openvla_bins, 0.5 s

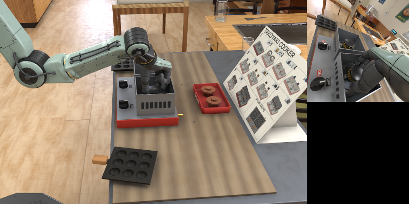R 2 -43 1201, 0 85 53, 56 -44 70, 61, tips 19 16 149, 31 96 150, 8 96 150, -14 51 70. Camera 719, 0 -85 -53

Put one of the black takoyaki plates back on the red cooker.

128 100 110 128 128 128 151 128 128 128 128 128 128 128 128 128 129 126 133
